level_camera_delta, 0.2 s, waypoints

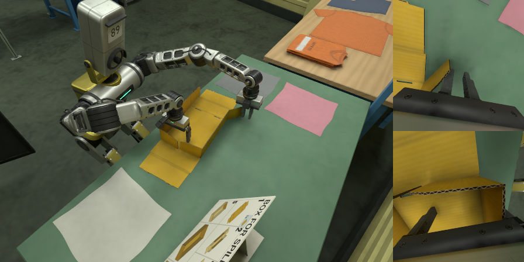R -73 789 655, 2 100 -1, -87 2 50, 108. L 258 770 768, 6 100 -3, 86 -7 -50, 22. Base. Camera 1622, 1 76 65, 100 -2 0

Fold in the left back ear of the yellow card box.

R500512500501500502497 L490500520505500509500 B500500500
